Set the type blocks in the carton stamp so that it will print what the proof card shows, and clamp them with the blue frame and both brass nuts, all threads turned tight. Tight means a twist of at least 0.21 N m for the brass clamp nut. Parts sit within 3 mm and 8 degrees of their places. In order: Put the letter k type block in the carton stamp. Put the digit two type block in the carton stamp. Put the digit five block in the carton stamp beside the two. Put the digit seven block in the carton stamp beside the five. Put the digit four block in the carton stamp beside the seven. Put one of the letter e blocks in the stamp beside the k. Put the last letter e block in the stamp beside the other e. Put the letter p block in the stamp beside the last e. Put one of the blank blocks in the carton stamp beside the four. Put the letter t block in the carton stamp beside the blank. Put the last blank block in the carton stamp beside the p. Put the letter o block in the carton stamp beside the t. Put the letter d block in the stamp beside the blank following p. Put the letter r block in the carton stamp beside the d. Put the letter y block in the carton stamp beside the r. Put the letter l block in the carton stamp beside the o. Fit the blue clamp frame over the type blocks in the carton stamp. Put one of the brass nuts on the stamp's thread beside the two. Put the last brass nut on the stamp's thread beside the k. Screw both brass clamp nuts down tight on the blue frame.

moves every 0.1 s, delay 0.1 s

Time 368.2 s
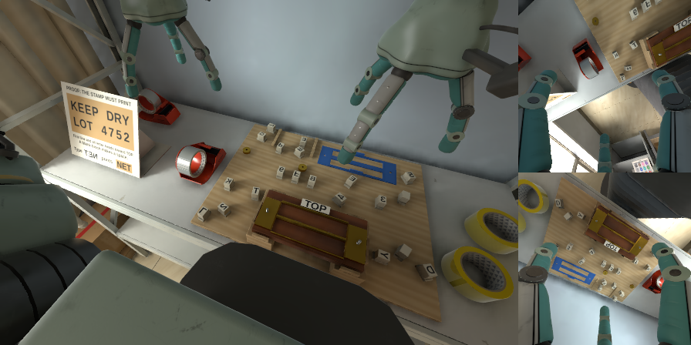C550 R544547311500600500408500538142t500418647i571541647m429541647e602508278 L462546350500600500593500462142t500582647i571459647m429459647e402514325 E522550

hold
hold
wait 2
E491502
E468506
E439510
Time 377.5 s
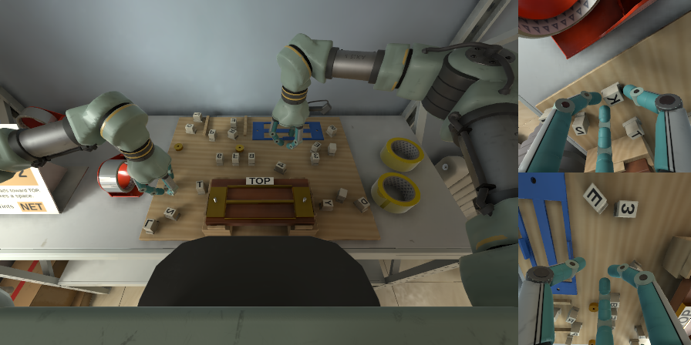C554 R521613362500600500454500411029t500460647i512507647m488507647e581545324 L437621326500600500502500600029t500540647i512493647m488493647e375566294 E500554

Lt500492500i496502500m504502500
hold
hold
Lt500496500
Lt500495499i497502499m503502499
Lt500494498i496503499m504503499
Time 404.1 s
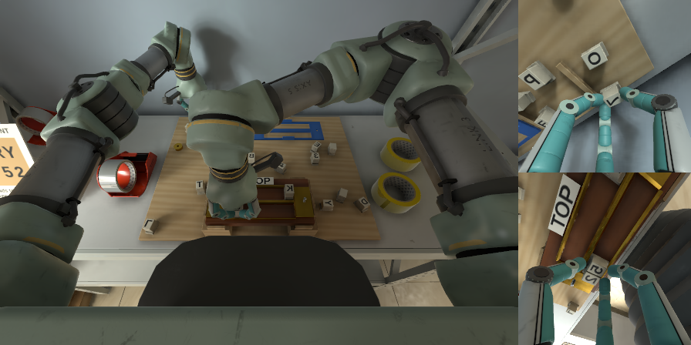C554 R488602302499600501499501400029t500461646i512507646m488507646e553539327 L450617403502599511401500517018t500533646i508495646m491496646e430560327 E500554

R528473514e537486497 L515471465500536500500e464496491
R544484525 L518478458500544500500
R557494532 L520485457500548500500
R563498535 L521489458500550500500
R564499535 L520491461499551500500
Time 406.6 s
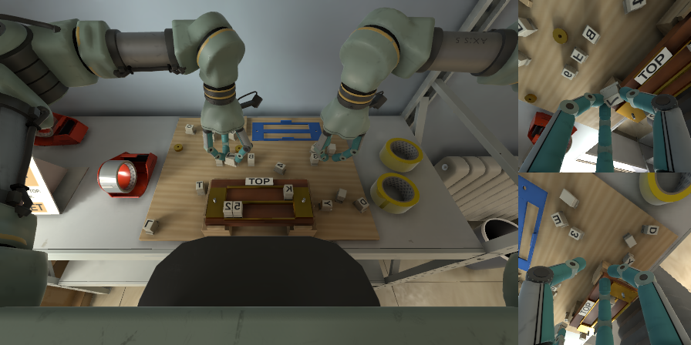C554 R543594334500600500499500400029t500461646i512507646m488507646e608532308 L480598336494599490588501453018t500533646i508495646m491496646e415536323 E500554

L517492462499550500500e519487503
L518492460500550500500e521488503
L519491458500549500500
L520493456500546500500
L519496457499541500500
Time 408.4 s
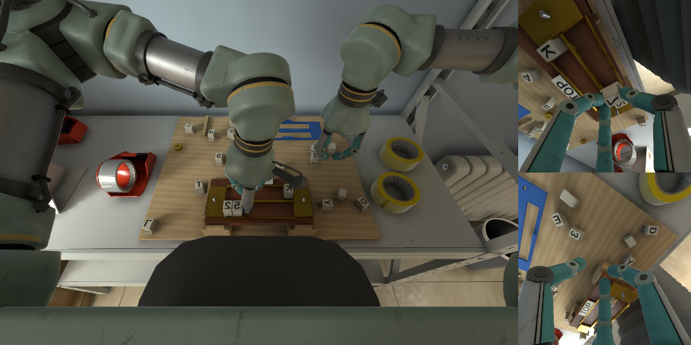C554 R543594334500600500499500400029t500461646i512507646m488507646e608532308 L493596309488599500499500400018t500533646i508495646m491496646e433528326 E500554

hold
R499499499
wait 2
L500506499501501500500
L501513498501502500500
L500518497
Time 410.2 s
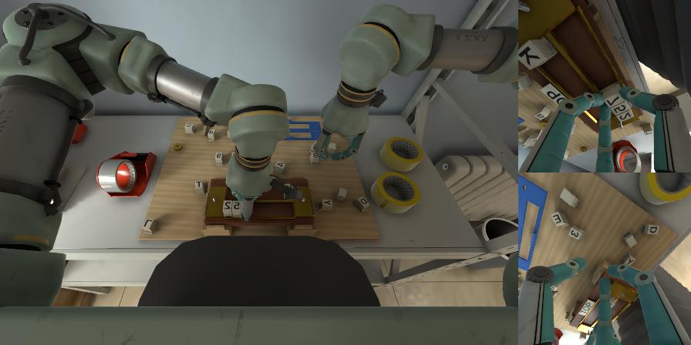C554 R542594334500600500499500400029t500461646i512507646m488507646e607532308 L493605309488599501497501400022t500536646i509495646m490495646e434534327 E500554

Lt500507500i504497500m496497500
L499499499t500497501i499500501m501500501
Lt500491501i497502501m504501501
Li497502501m504502501
hold
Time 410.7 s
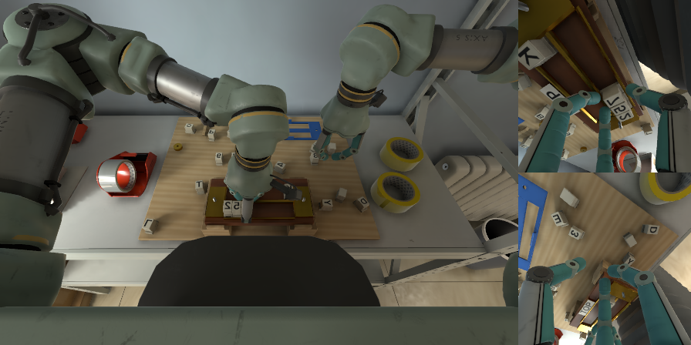C554 R542594334500600500499500400029t500461646i512507646m488507646e608532308 L493605309488599501497501400032t500542646i513492646m486492646e434534327 E500554

L499499499
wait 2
L499490499
L499481501500498500500
L497473512501490499500
L494473525501479499500
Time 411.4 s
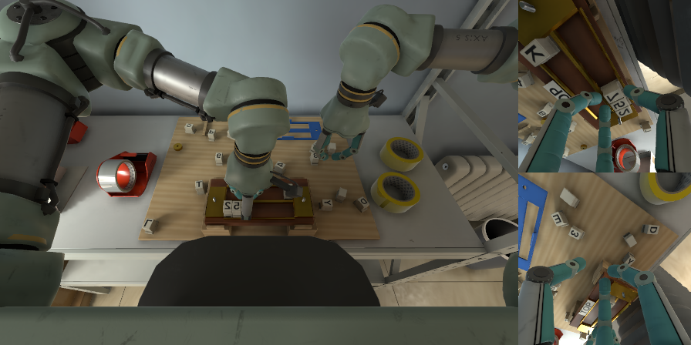C554 R542594334500600500499500400029t500461646i512507646m488507646e607532308 L493602309488599501498501400029t500540646i512493647m488493647e433532327 E500554

L491482539500466498500e478500496
L489494547500457498500e478511498
L488503549500451498500e482519500
R498500500 L489507547501450499500
R494502501500496500500 L490507543502449499500
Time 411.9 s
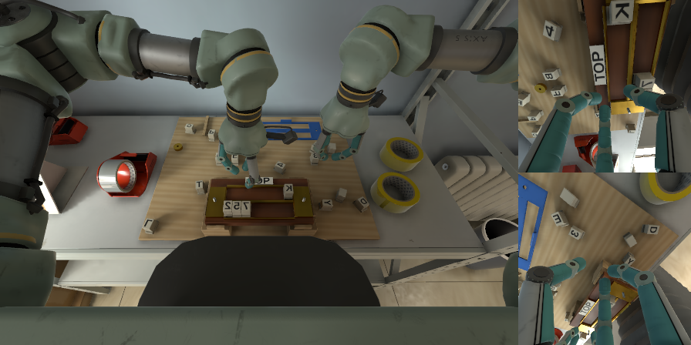C554 R542594334500600500499500400029t500461646i512507646m488507646e608532308 L490598326491600495549500413029t500540646i512493647m488493647e426532326 E500554

R488506503500490500500 L491507540502450499500
R481511506500482500500 L491506539502449499500
R476515509500474500500 L491506538502450499500
R472517511500467500500 L491506537503449499500
R470518512500461500500 L491506536503450499500
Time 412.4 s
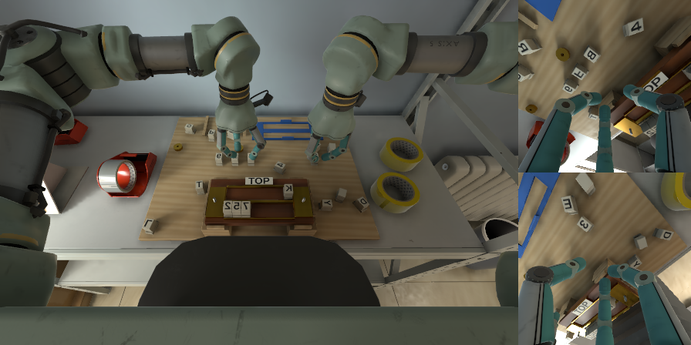C554 R536598336500600500520500402029t500461646i512507646m488507646e603533312 L486601343497600493595501469029t500540646i512493647m488493647e421539326 E500554

R469519511500458500500 L491506537503449500500
R469520511500457500500 L492506536502449500500e503519502
R469519512501460501500 L492506537502449501500
R472519511501465501500 L492506537503450501500
R479519508501475501500 L492506539503450501500
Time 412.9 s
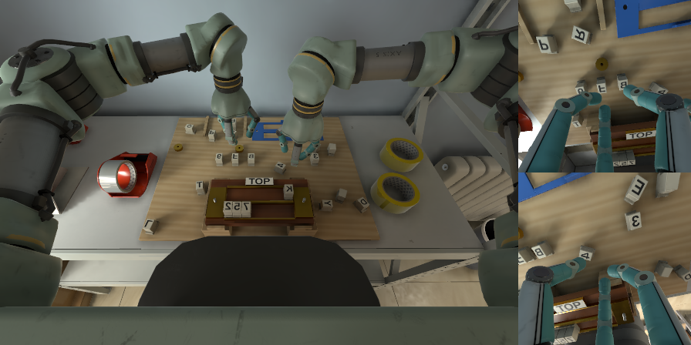C554 R524607342500600499571499430029t500461646i512507646m488507646e591536319 L484604359501600495591501541029t500540646i512493647m488493647e422546326 E500554

R487519505500484500500 L492507540503450501500
R494513502 L492507543502449501500
L491508545502450502500
L491510547501453502500
R500499498 L491511546501458502500
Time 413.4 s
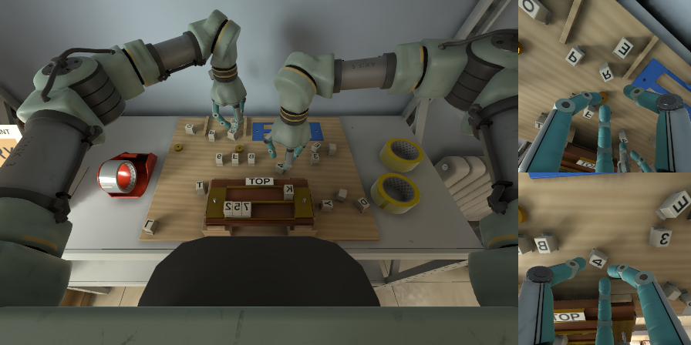C554 R519613344500600499583499444029t500461646i512507646m488507646e584539322 L480608378501600499541501591029t500540646i512493647m488493647e429550328 E500554

L493513538501469501500
L494513528501480501500
L496510515502490501500
hold
hold
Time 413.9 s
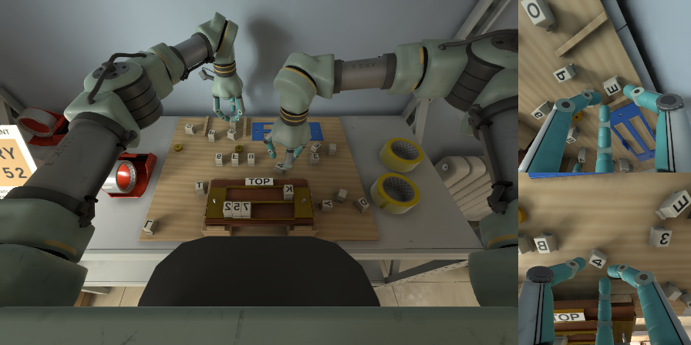C554 R519613344500600499583500444029t500461646i512507646m488507646e584539322 L478613391500600499505501600029t500540646i512493647m488493647e444553329 E500554

hold
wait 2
L500498497
hold
L500498496
hold
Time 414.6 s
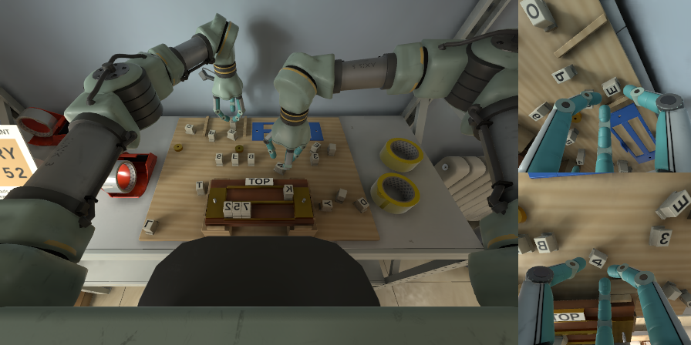C554 R519613344500600499583500444029t500461646i512507646m488507646e584539322 L478614392499600500505500600029t500540646i512493647m488493647e444553329 E500554

hold
hold
R501506499
R502514499
R502521499
R500521499
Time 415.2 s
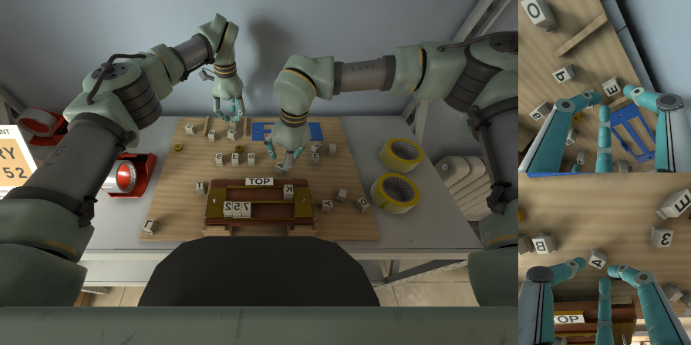C554 R519615344500600499583500444029t500461646i512507646m488507646e584540322 L478613391499600500505500600029t500540646i512493647m488493647e443553329 E500554

R500515499
hold
hold
hold
hold
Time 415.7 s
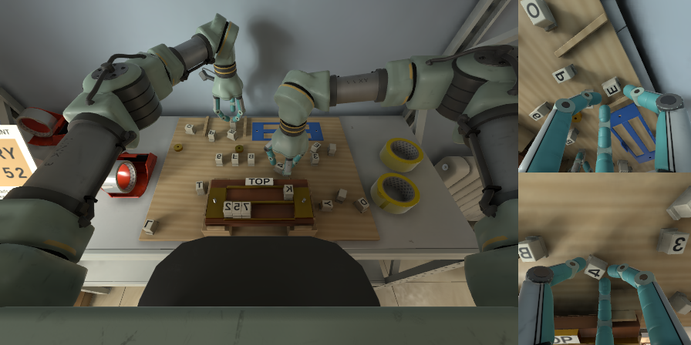C554 R520621344500600499583500444029t500461646i512507646m488507646e584544322 L478614391499600500505500600029t500540646i512493647m488493647e443553329 E500554

Rt500507500i497498500m503498500
hold
Ri497498500
Rt500504500
Rt500505500i497498500m502498500
Rt500507500i496498500m503498501
Rt500508499i495497499m504497500
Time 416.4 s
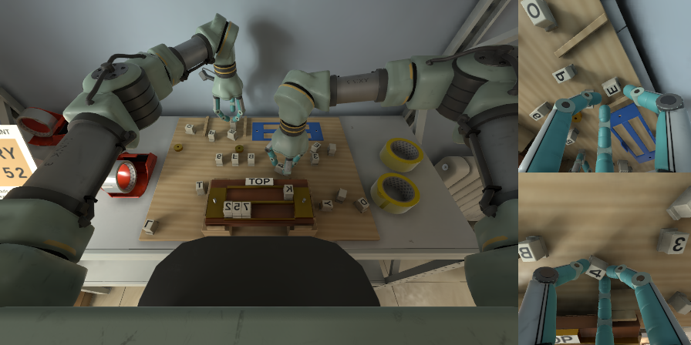C554 R520621344500600499583500444021t500467647i509506647m491506647e584544322 L478613391499600500505500600029t500540646i512493647m488493647e443553329 E500554

Rt500509498i495496498m505496500
Rt500509497i495495497m505495498
Rt500509496i496495495m504495496
hold
hold
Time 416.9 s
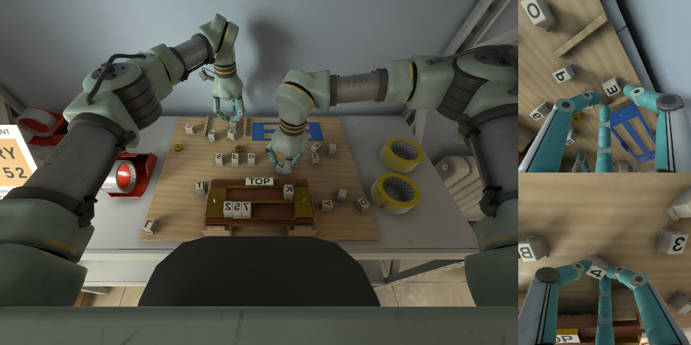C554 R520621344500600499583500444018t500468647i508506647m492505648e584544322 L478614391499600500505500600029t500540646i512493647m488493647e443553329 E500554

hold
hold
R499489499
R499478498501501500500
R498462496501506500500
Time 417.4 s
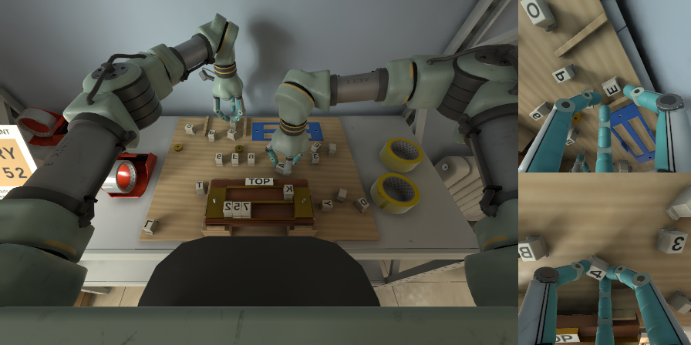C554 R520620344500600499583500444018t500468646i508506646m492506647e584544322 L478614391499600500505500600029t500540646i512493647m488493647e443553329 E500554

R496451491500513500500
R490445479500522500500
R482446465500531500500
R475457449500538500500
R470469439499542500500
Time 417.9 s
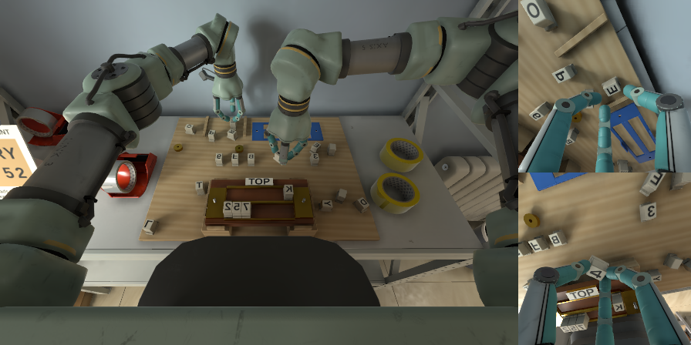C554 R516600337500600500565501424018t500468646i508506646m492506647e584533321 L478613391499600500505500600029t500540646i512493647m488493647e443553329 E500554

R467480433499543500500
R466485432499541500500
R468491435499536500500
R472497442499530500500
R479507457499520500500
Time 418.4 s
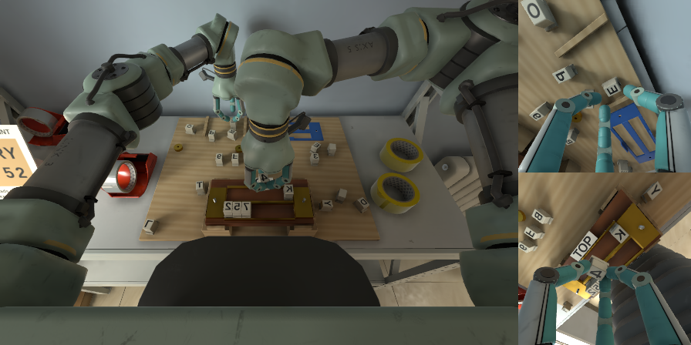C554 R502593310500600500514500401018t500468646i508506646m492506647e572532324 L478614392499600500505500600029t500540646i512493647m488493647e444553329 E500554

R487513471499512500500
R494512485
hold
R500502498500501500500
hold
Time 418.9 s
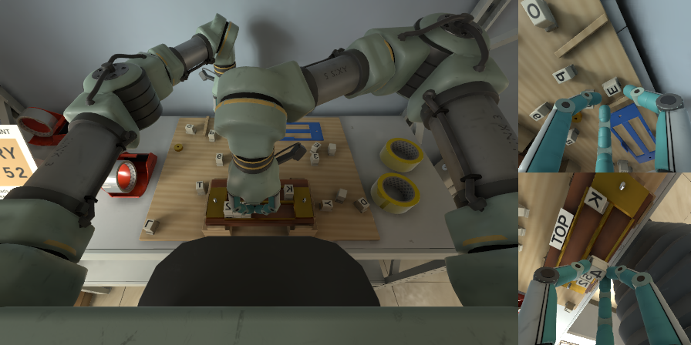C554 R498597301500600500499500400018t500468646i508506646m492506647e562536327 L478614392499600500505500600029t500540646i512493647m488493647e444553329 E500554

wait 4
R501499499
hold
hold
R502505500500499502500 L500506497
R503512501499499504500 L501513497
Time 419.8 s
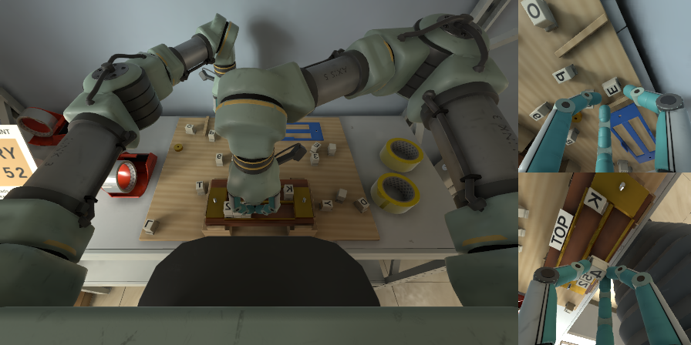C554 R498597301500600500499500400018t500468646i508506646m492506647e562537327 L478614392499600500505500600029t500540646i512493647m488493647e444553329 E500554

R503518502499499504500 L501520497
R501519501499499503500 L501520498
R500515499 L500514498
R499511498
R499506498
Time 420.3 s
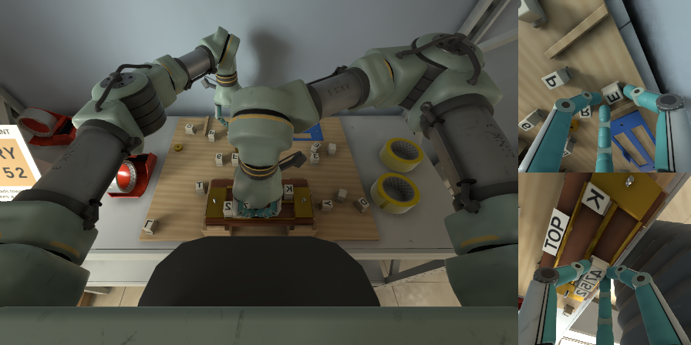C554 R498603302496600498501498400018t500468646i508506646m492506647e565543327 L478620391499600500505500600029t500540646i512493647m488493647e444557329 E500554

R499504499 L500499497
R499502499
hold
hold
hold
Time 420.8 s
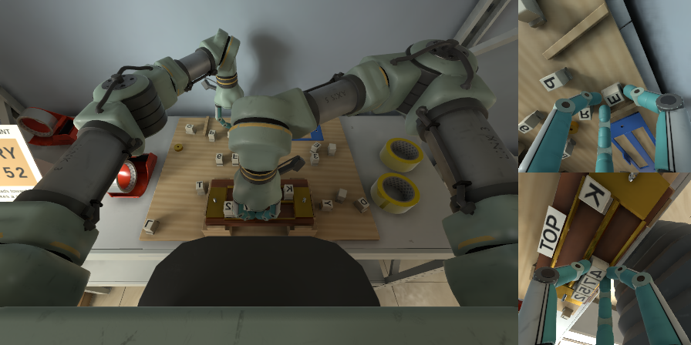C554 R498606302496600498501498400018t500469646i508506646m492506647e565544327 L478621392499600500505500600029t500540646i512493647m488493647e444557329 E500554

Rt500491500i506503500m494503500
Rt500486500i508504500m492504500
Rt500482499i508504499m492504499
Rt500493500i504502500m496502500
Rt500503500i499499501m501499500
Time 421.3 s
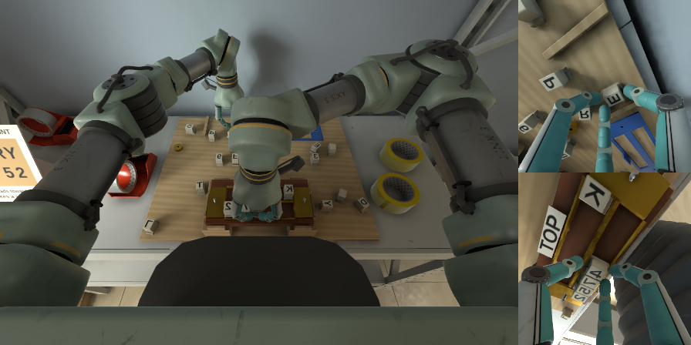C554 R498606302496600498501499400038t500454646i515509645m486509646e565544327 L478621392499600500505500600029t500540646i512493647m488493647e445557329 E500554

Rt500508501i497498502m503498501
hold
Ri498498500
Rm501499500
Ri499499500
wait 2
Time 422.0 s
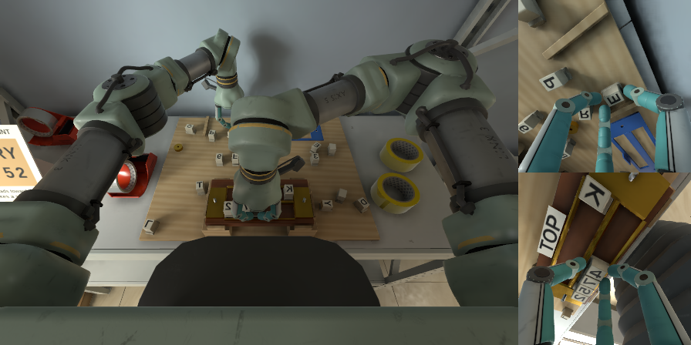C554 R498606302496600498501498400029t500461647i512507647m488507647e565544327 L478621392499600500505500600029t500540646i512493647m488493647e445557329 E500554

Lt500492500i497502500m503502500
hold
Li497502500
Lt500496500m502501500
Lt500495500i497502499m503501499
Lt500493500i496502499m504502499
Lt500492499i495503498m505503498
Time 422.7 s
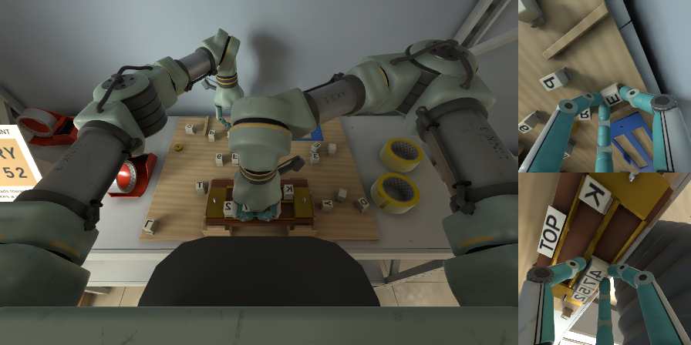C554 R498606302496600498501498400029t500461647i512507647m488507647e565544327 L478621392499600500505500600021t500533647i510494647m491494647e444557329 E500554

Lt500491498i494504498m505504498
Lt500492497i494505497m505505497
Lt500492496i495506497m504506497
hold
hold
hold
